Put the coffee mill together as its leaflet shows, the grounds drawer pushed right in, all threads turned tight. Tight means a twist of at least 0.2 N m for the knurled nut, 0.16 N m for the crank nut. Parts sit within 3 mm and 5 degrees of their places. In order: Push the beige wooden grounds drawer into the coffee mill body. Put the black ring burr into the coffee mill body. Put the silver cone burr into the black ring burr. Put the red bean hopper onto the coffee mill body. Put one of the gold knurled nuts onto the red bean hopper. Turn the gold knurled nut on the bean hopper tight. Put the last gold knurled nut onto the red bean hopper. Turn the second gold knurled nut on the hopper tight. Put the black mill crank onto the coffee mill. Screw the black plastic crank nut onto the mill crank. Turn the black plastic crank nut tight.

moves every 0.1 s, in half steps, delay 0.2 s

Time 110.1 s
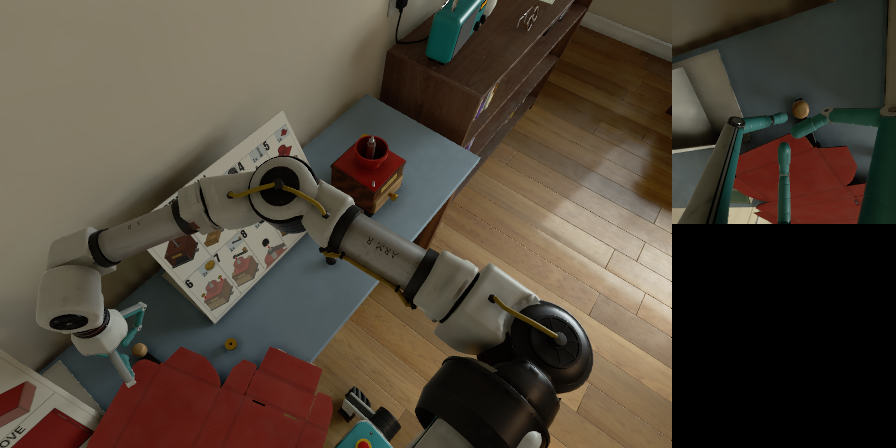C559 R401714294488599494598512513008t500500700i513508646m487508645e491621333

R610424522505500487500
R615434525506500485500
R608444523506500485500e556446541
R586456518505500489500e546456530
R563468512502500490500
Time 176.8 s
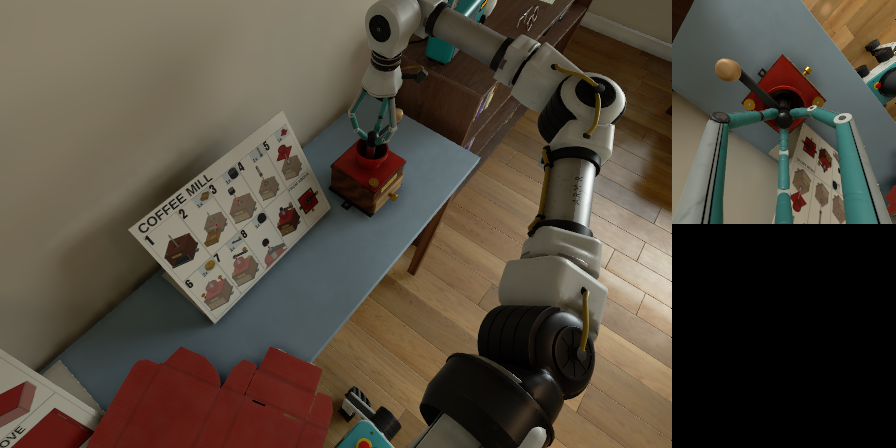C559 R531681419500600499453499412020t500484698i513509699m484509699e603612366

hold
R501498496500500500500t499512497i481492493m522490492
R501500496500502500500t500504499i493497498m508496498
R499498496500500500500t500499500i501500500m499500500
Rt500499500i501501500m499501500
R497498495502498499500t500499500i501501500m499501500
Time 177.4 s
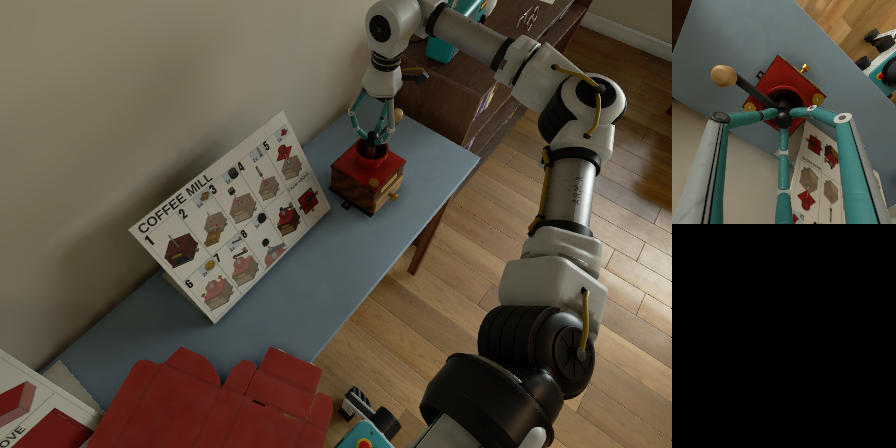C559 R531681419499600499448499414022t500483699i514508699m483509699e603612366

R492498498t500498500i502502500m499501500
R472498520t500495500i505503500m496502500e462488511
R454498534t500494500
R451498500i503502500
R465498450i494499499
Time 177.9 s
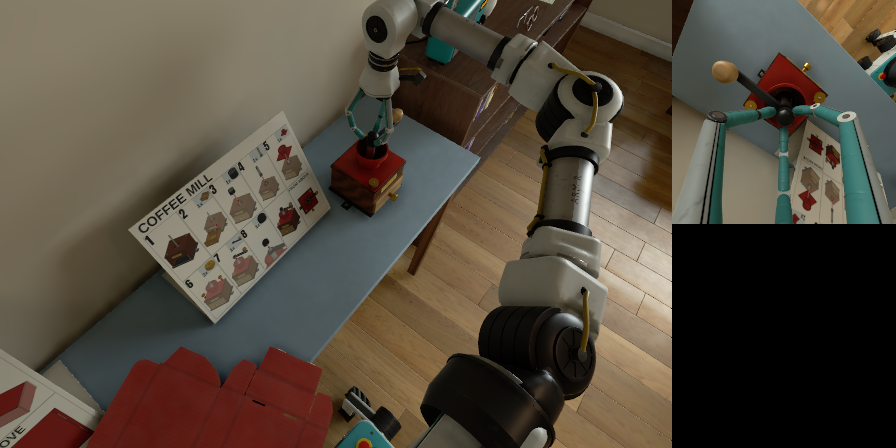C559 R529681420500600500449500414034t500478699i523512700m480511699e601612366

R516498421i490496498m500501500
R563494429i497498500
R590496477i499499500
R603498516t500513498
R550492562t500513498i501500500
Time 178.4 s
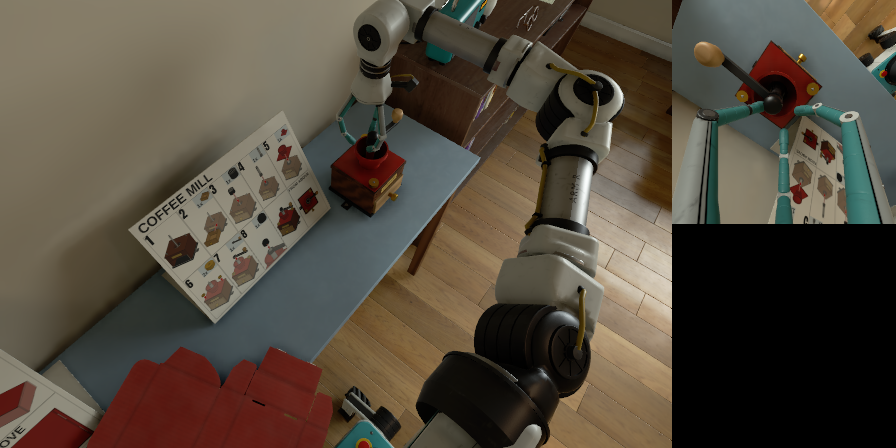C559 R530682413500600501450501414042t500466700i521512699m479513699e607613364

R490500588t500502500e436484523
R435500568m501493500e405474532
R412500529t500498500m495478500e408478528
R424500466t500498500e453486513
R450496419m500497500
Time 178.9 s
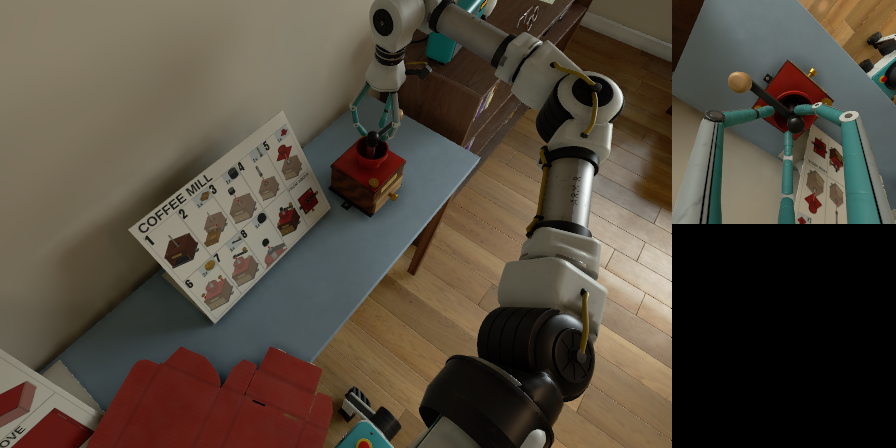C559 R531681424500600499449500414038t500476699i523512699m478517700e602612366

R501496405i487507500m500501500
R548494423i485506499m500502500
R587498474t500503500i497501500m500501500
R595498518t500516498
R547496566t500513498i502499500
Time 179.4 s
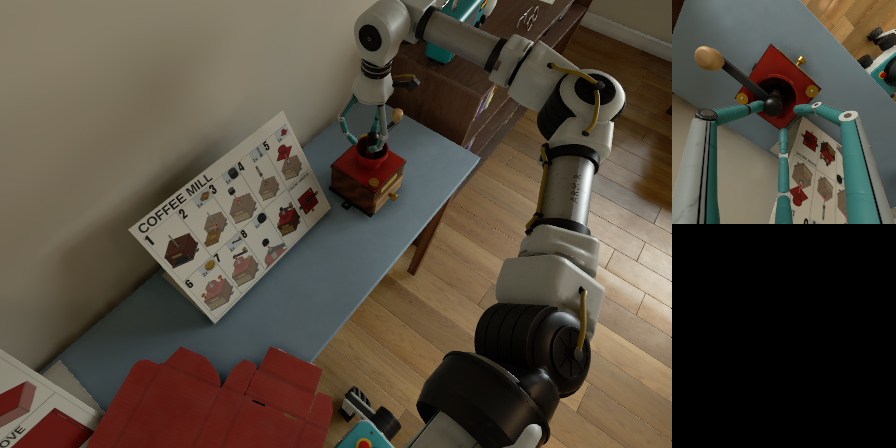C559 R528681413500600501450501414045t500461701i520512699m478512699e603611366

R490500590t500502500
R440500567t500498500i501500500m501493499
R412500529m497484500e411478527
R422500466m500489499e453486513
R450496419m499496500e505492497
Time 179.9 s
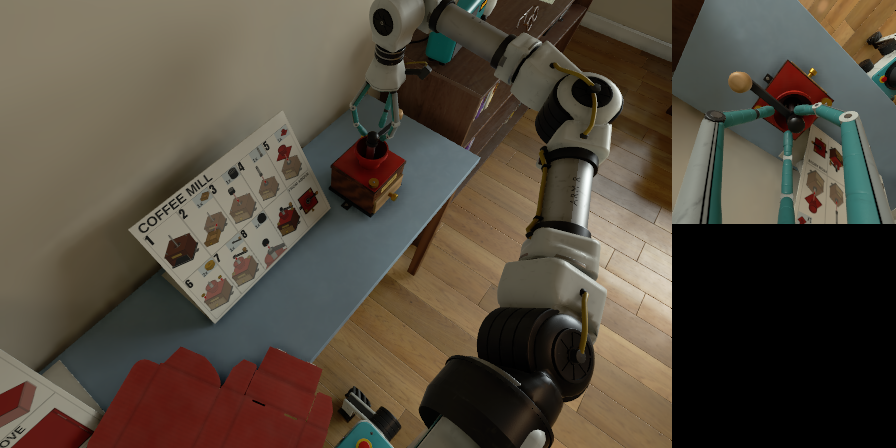C559 R531681424500600499449500414038t500476699i523512699m479516699e602612366

R501496405i487507500m499498500
R550494424i486503499
R587496474t500503500i497501500
R595498518t500515498i499502500
R545496565t500512498i501502500
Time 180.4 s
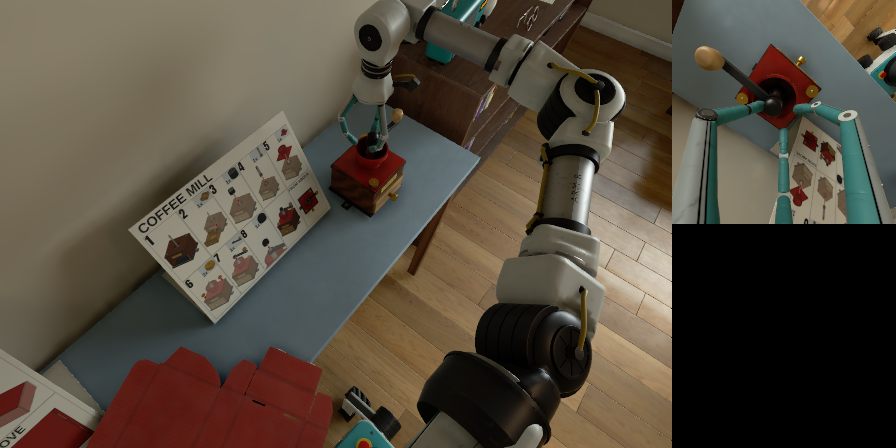C559 R528681414500600501450501414045t500461701i521510699m479512699e603611366

R490500588t500502500
R440500567t500499500m500493500
R414500530t500497501m494479501e413478526
R422500466m500489499e456486512
R450496419m500497499e505494497
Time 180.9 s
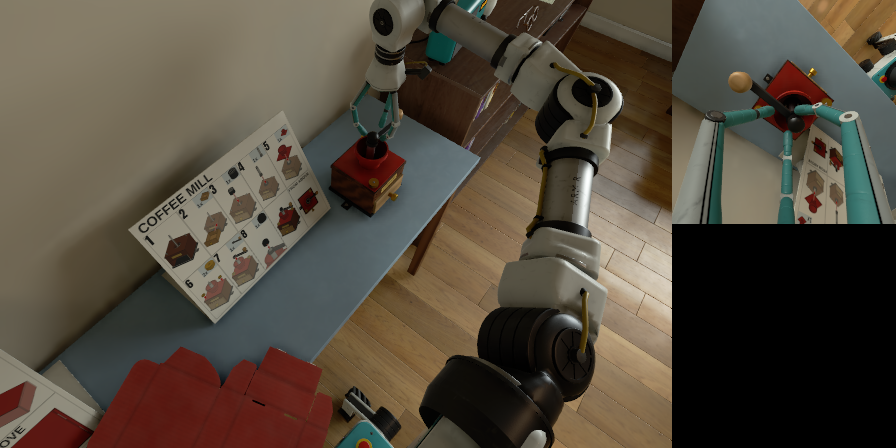C559 R531681425500600499449500414038t500476699i523512700m478516700e602612366

R499494405i485510500m500501500e556510483
R548496423i484505499e583522474
R587496474t500503499i497500499e579522473
R595498516t500515497i501500500e550520484
R545496565t500513497
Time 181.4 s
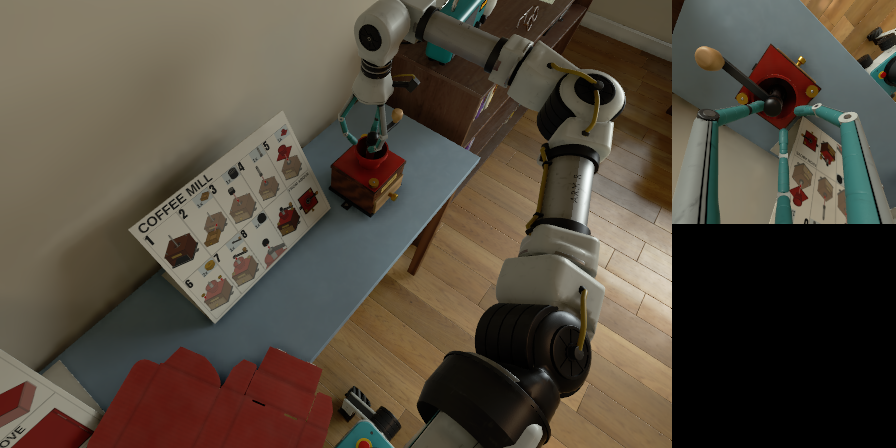C559 R528681414500600501450501414045t500461702i519513700m478512700e603611366

R490500588t500502500
R440500567t500499501i501500500m501493499
R414500530t500497501m498483499
R422500464m501490499
R448496419m499497500
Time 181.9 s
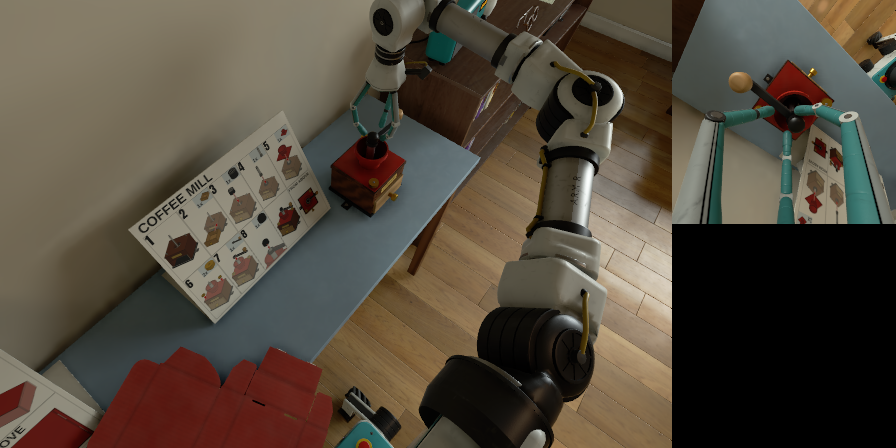C559 R531681425500600499449499414038t500476700i523512700m478516700e602612366

R499496405i485510500
R550494424i486505499m500501500
R587496474i497500499e577520474
R597498516t500515497i501499500
R545494565t500513497
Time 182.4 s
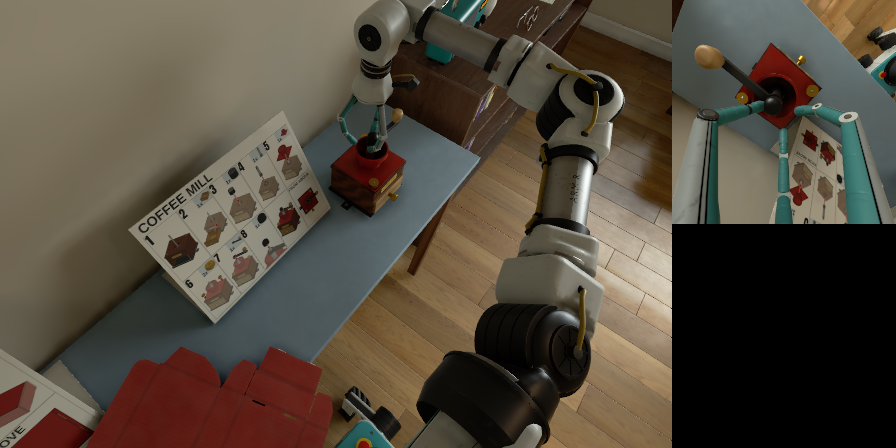C559 R528681414500600501450501414045t500461702i520514699m478512699e603612366

R490500588t500502499
R440500567t500498501m501493500
R418500531
R453500480m501490499
R498496450m499496500
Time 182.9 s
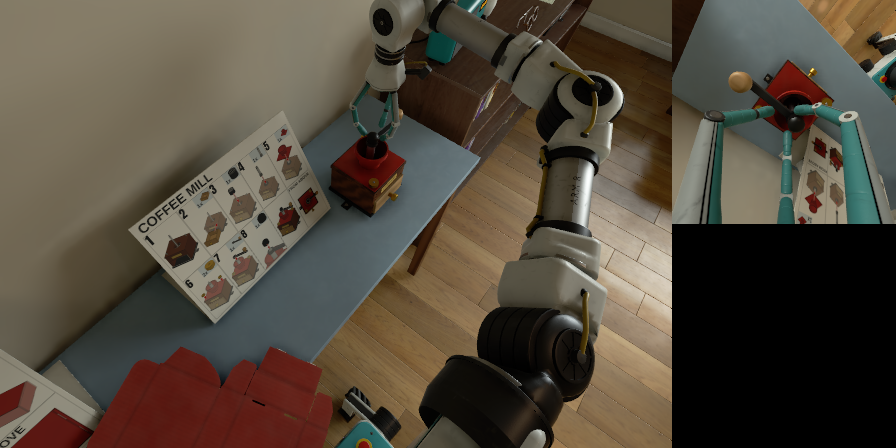C559 R531681424500600499449500414038t500476699i523512700m478516700e602612366

R520496452i490504499m499498500
Ri491505499m500501500
Ri496503500
Ri499503500
hold
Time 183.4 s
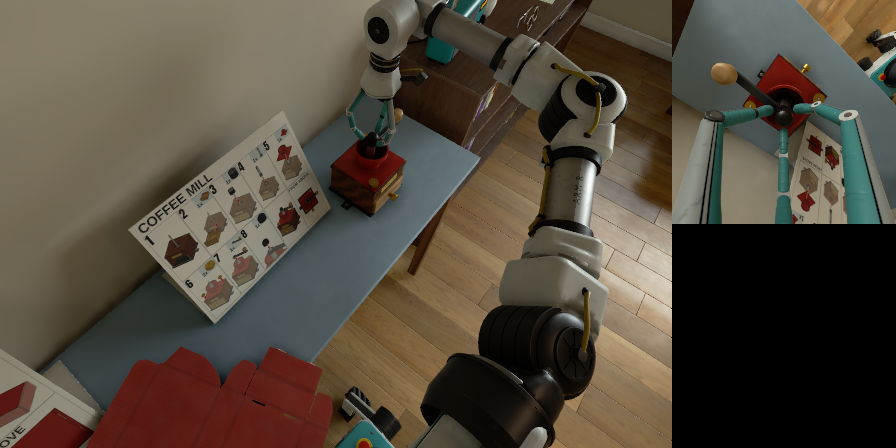C559 R530681419500600500449500414036t500475700i522510699m479512700e603612366

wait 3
R501498496
hold
hold
R501496496
hold
hold
R469496482
R451498467e473490508
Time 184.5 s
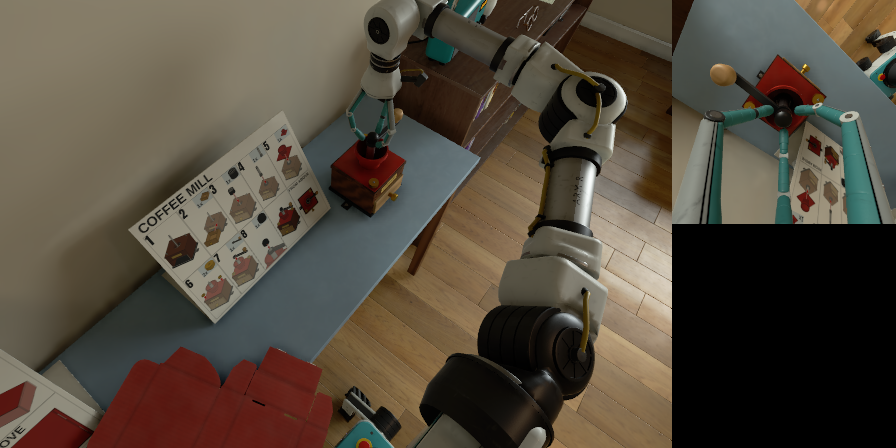C559 R530681418500600500449500414037t500475700i521513699m479512700e603612366

R479498451e502496499
R534496449t500504499
R579496481t500511498
R588496520t500518497
R543496568498498500500
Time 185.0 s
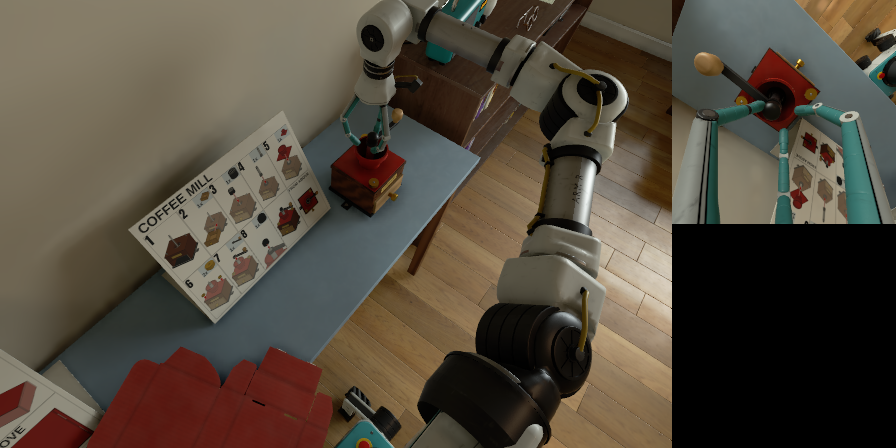C559 R531681412500600501449501414040t500470700i521513699m479512700e607612364

R490500588498494500500t500501500
R440500567500478498500t500497501m501493500
R414500530502464499500m495479500e416478524
R422500466502450500500m501488498
R450496419502446500500t500499500i495501500m499497500
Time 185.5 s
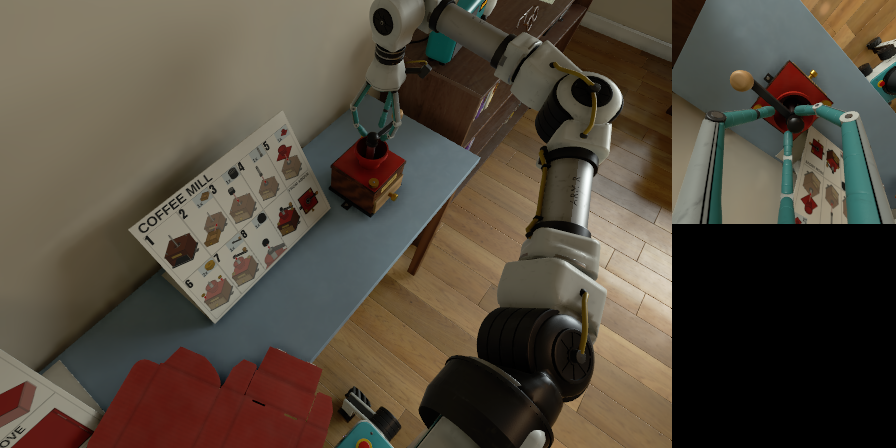C559 R531681425500600499456499410038t500477699i522513699m478517700e602612366

R503496406501450502500i488503500m500501500
R549494422501458502500i484504499
R584496476500474502500i495501499m500501500
R595498526498490500500i499502500
R559498562496510499500t500517497
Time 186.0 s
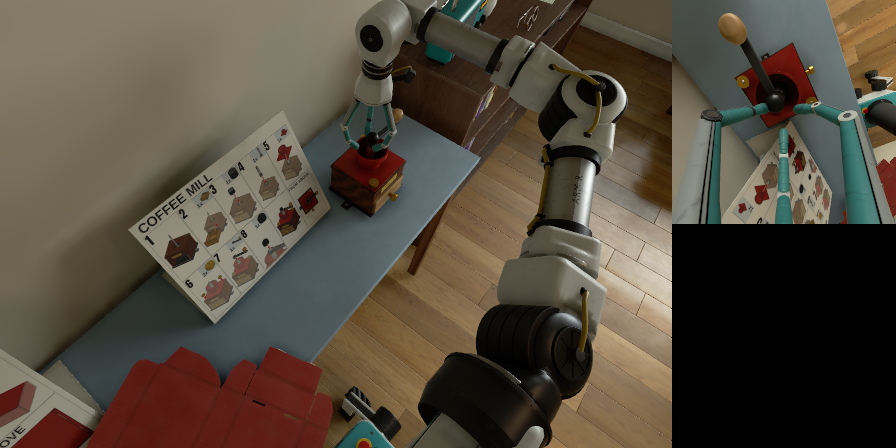C559 R527681413499600501490501400043t500463702i521510699m479512699e603611366

R498498582498524500500t500509498
R437500560499540498500t500501500i501500500e410472529
R409500525502550499500m498491500e413472526
R416496473504558499500t500497501m485483503e456484512
R444498436504558499500m472480507e500494498
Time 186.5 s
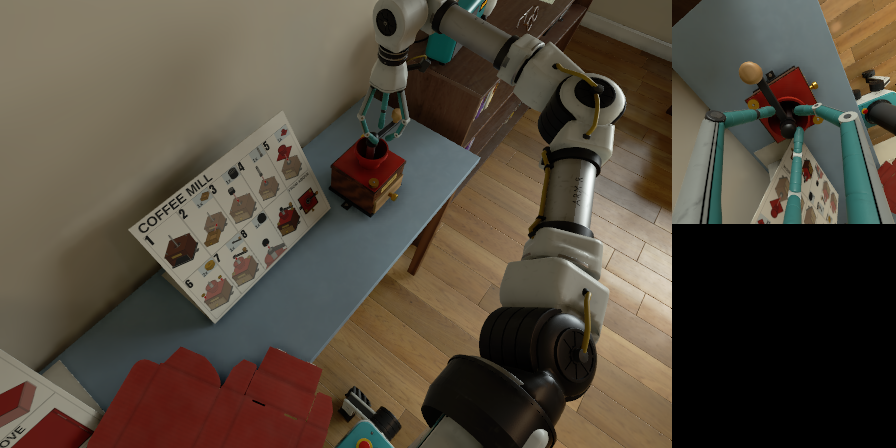C559 R531681423500600498475498403040t500476699i521512700m504532693e599611367

R500500418502552500500t500499500i490501499m491493501
R549494428502544500500i487503498m498498500
R584496476500530500500i497501500
R593498515496514499500t500514498i499502500m502501500
R544494561500494502500t500509498
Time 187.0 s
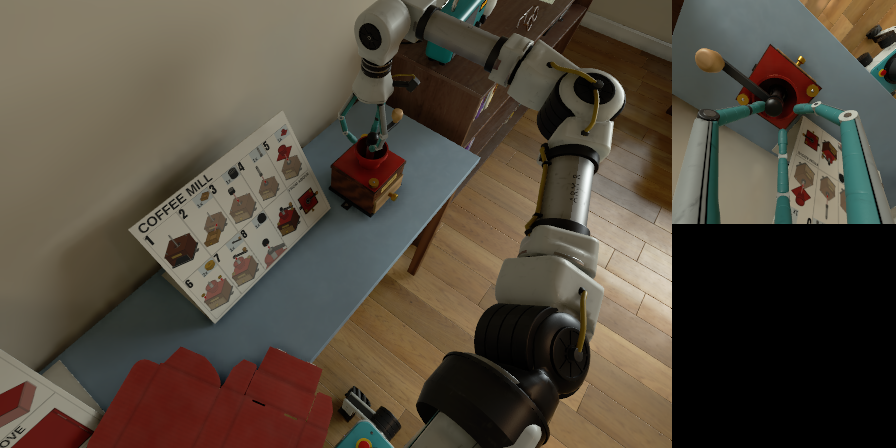C559 R528681414501600501446501416045t500463701i521512699m477511700e603611366

R492500582498478500500t500501500
R443502564500464498500m504491498
R419500527502454499500m498479499
R428500467502446500500m501486498e458486512
R453496424502444500500m499497500
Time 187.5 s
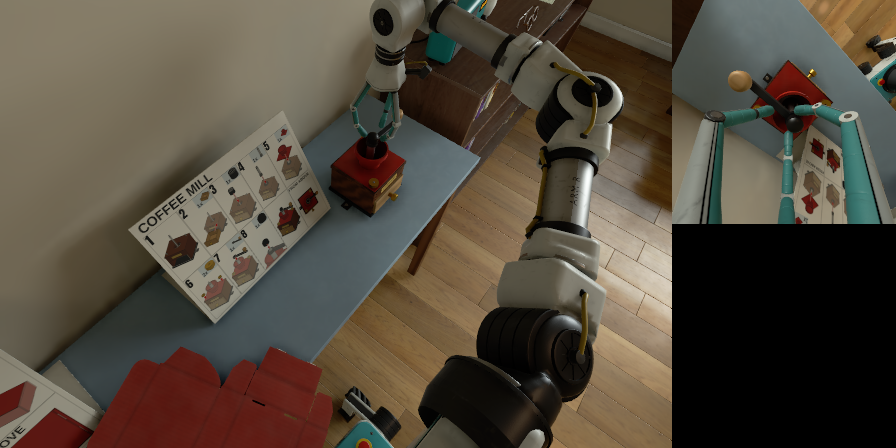C559 R531681424500600499455499411038t500476700i522512699m479517700e602612366

R502496412501450502500i488506500
R544494424501460502500i484512500m499503501
R578496476500474500500i495502500
R589498523499490498500i500500499
R567500560497512497500t500514497i502499500
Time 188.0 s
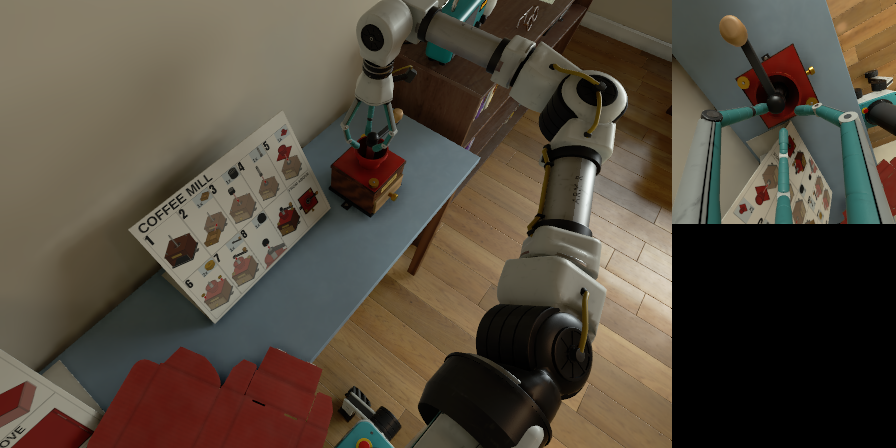C559 R527681413498600501493501400044t500464702i520514700m478512699e606612365

R507496578500526502500t500511498
R441500561500540498500t500501500
R409500526502550499500t500498500m501486499e413472526
R416496473502558499500m493474500e451482512
R450496430502558499500m495484499e500492498
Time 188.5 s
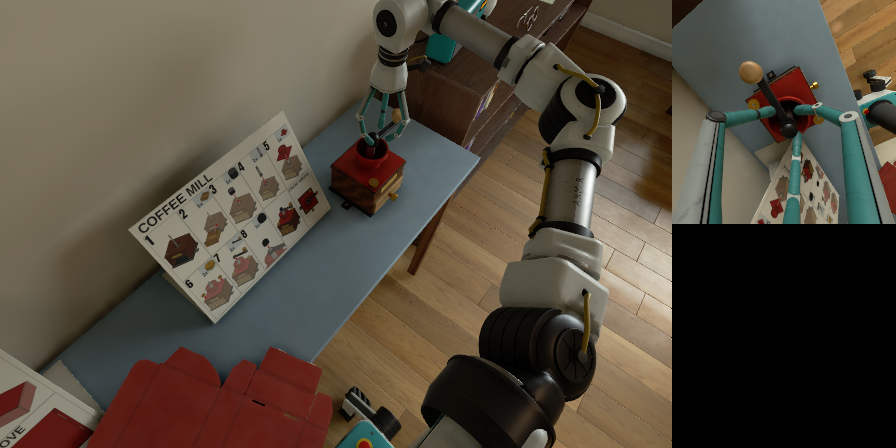C559 R533681423501600499479499402043t500477699i522513700m491535698e603613366

R504496412502552500500i490501499m499499500e551508484
R546494425501542502500i487504498m500503500e579516474
R581498475498528500500t500502500i496502500
R593498509496516499500t500513498i498503500
R531492531500498502500t500511498
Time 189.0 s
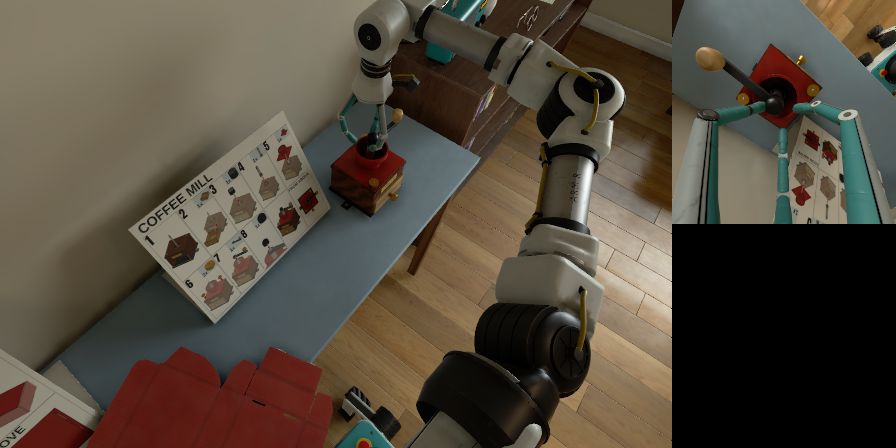C559 R530682413501600500445501417041t500467700i522510699m478512699e606612364

R471500534498486500500t500502500i501500500
R451502521500484498500t500499500m501493500
Rm496495501
Rm499495500
Rm499498500
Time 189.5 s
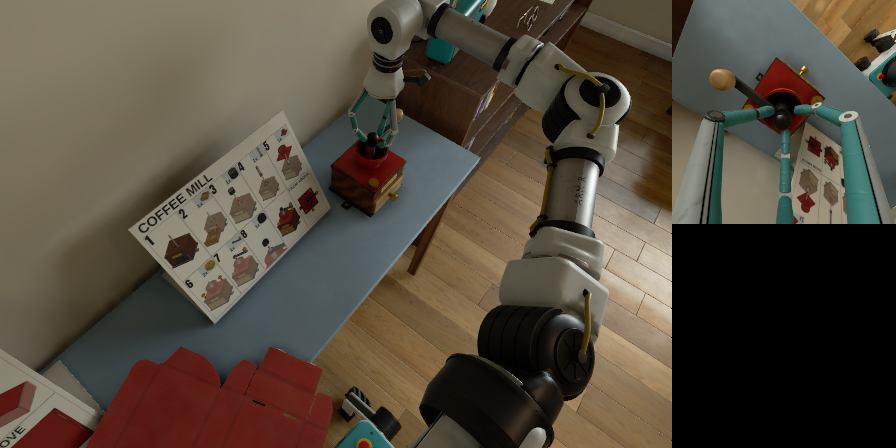C559 R531681418500600500449500414036t500476699i521512699m479514699e604612365

Rm499499500
hold
hold
R499496496
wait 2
R499496496500474500500t500502500i497498499m503498499
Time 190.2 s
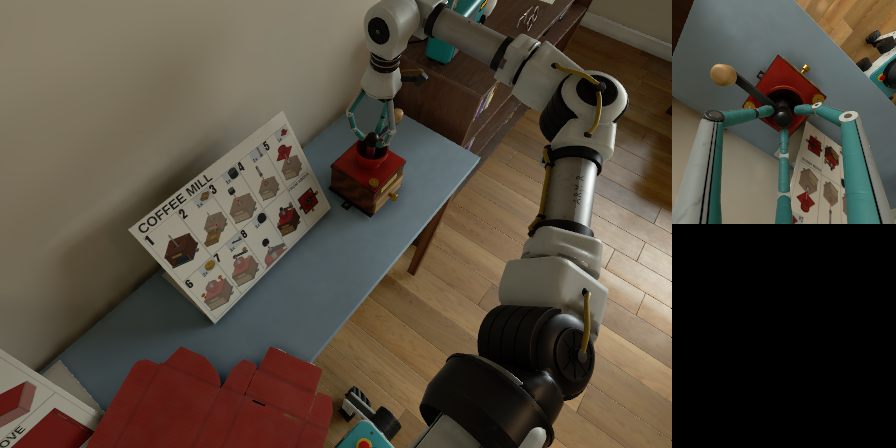C559 R530681418500600500449500414036t500476699i521512699m479512699e603611366

R499498496500454500500t500507498i490494497m510494497
R499498496500454500500t500504500i496498500m504498500
Rt500503501i498499501m502499501
Rt500503499i496498499m505498499
R501498496t500516494i479488491m521488491
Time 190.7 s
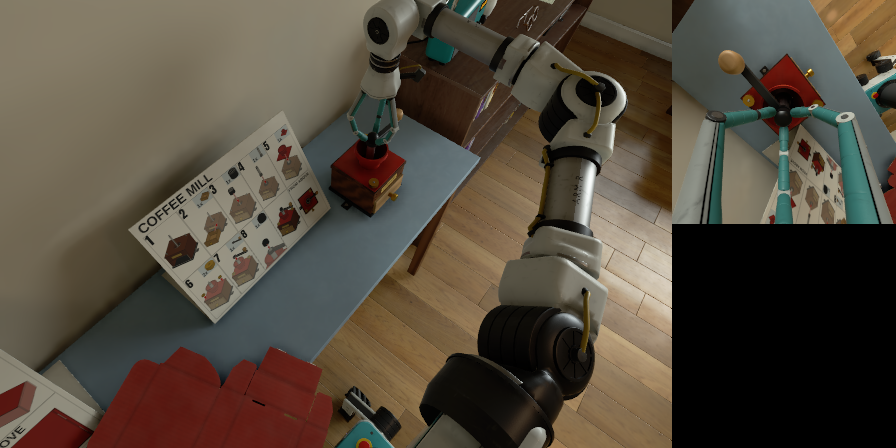C559 R530681418500600500468500405026t500479699i516509698m484509699e603612366

Rt500527489i467481483m534480483
Rt500521493i475485489m526485488
Rt500520493i474485489m526485488
R501496496500502500500t500523492i470483486m530483486
Rt500527490i466481483m534481483
R501496496500506500500t500529488i463479480m537479480
R501496496500516500500
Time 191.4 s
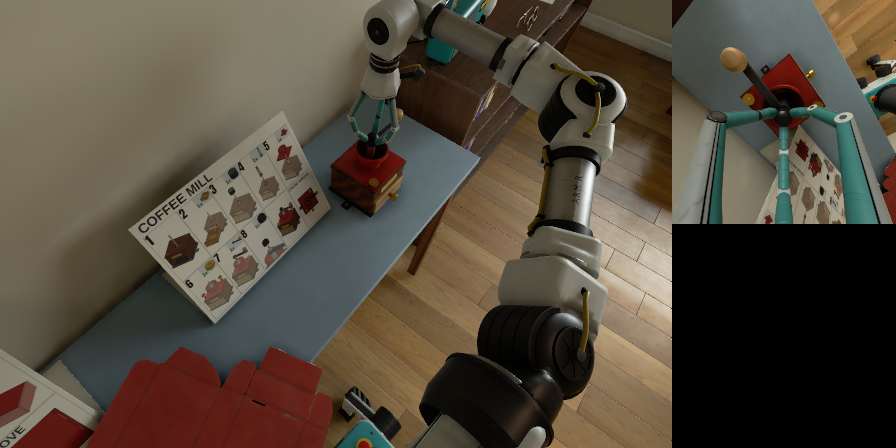C559 R530682418500600500470500405020t500482698i514508698m486508698e603612366

R501496494500528500500
R501496494500540500500
R501496494500544500500
R499496496500546500500t500528489i463482481m536476480e498496500
R501496496500546500500
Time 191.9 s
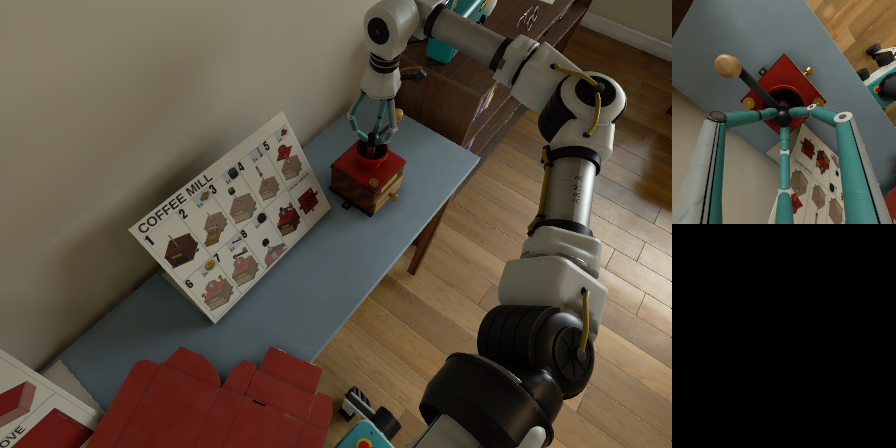C559 R530682418500600500457500410020t500482697i514506697m487509698e603612366

R501494496500548498500i461486481m533473480
R501494496500546498500
R501494496500532500500i459490481m530470481
Ri458491481m529468481
R501494494i457493481m527466481
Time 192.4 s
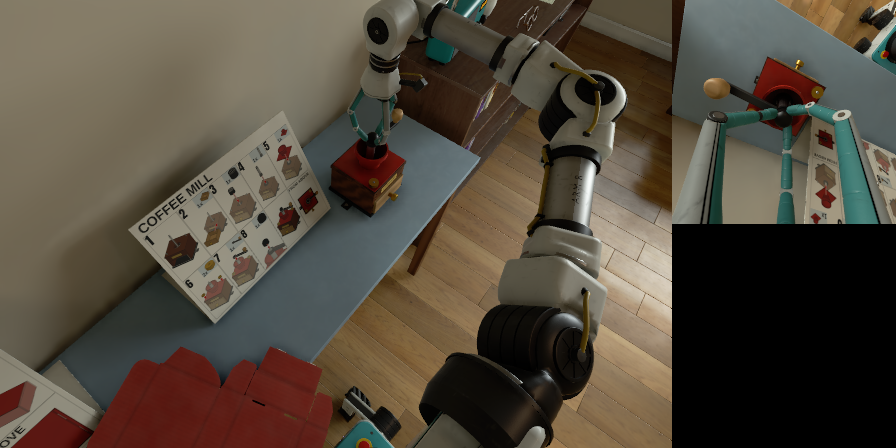C559 R530682419500600500428500431019t500484697i516502697m491513697e603611366

hold
Ri457495481m527464480
Ri457496481m527463480
R499494496502506500500i456497481m527462480
R499494496502510500500
R499494496500512500500t501527490i456499481m526461480
Rt501527490i455500481m525460479
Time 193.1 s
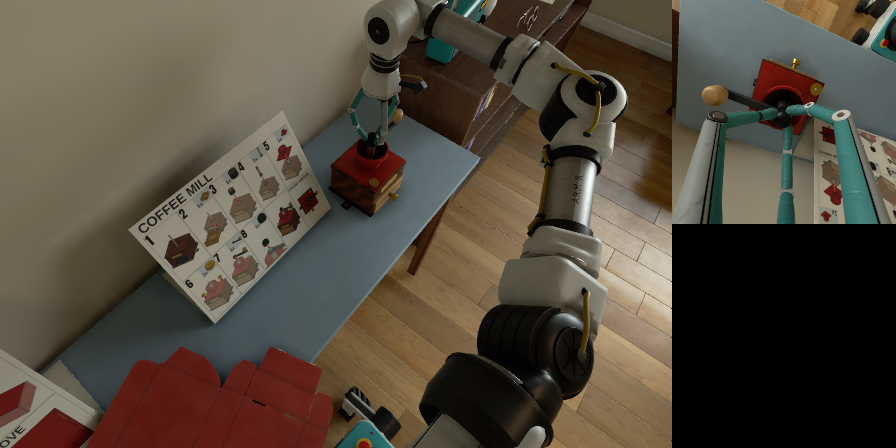C559 R530682418500600500425500434019t500483697i515501697m490513697e603611366

hold
Rt501527490i455501481m525459479
hold
Rt501527490i455502481m526459479
Rt501520493i466495486m525471484
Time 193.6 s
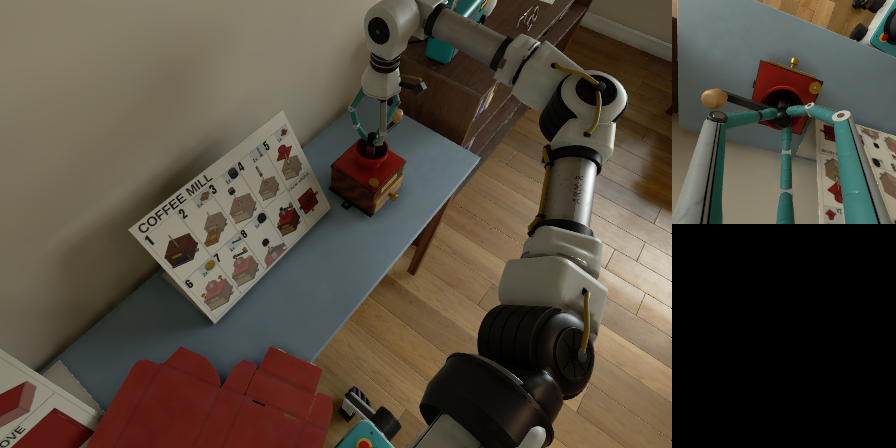C559 R530682418500600499422499437019t500483697i514503697m488512698e603611366

R499496498502494499500t500507498i489499497m508490496
R499494498502486499500t500499500i501500500m500501500
R499494498500486500500t500499500i501501500m499500500
R499496498500490500500t500498500i501501500m498500500
R501496496t500498500i501502500m498500500
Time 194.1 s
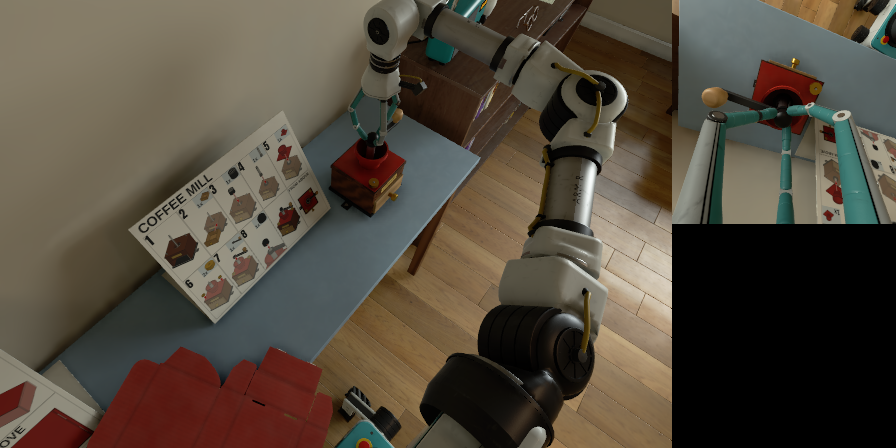C559 R530681418500600500425500433023t500481697i516503698m487513698e603611366

Rt500497500i502502500m497501500
hold
Ri503503500m496501500
Rt500498501i503505501m495500501
R501492496t500496501i504506501m494500501
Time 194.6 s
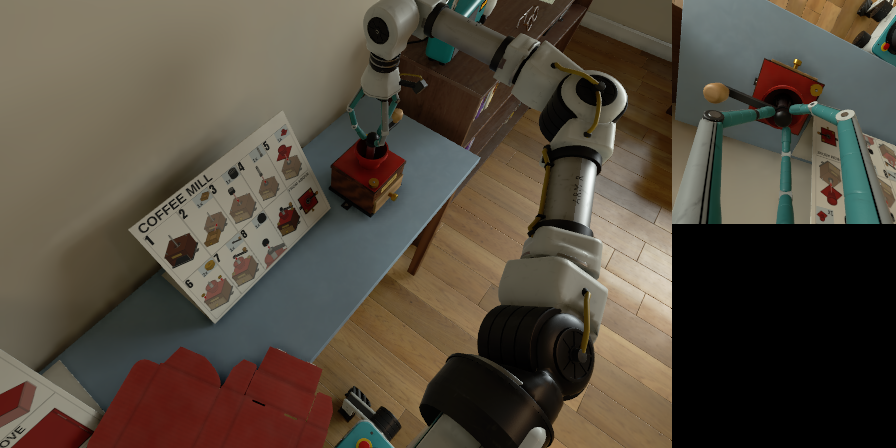C559 R530681418500600500427500431029t500478698i519506698m484514698e603611366

R503464495t500495501i504506501m494501501
R510432492t500496501
R535406482t500492501i507505501m493503500
R565398471t500488500i511507500m489506500e547486477
R592400461t500484500i514509500m485508500
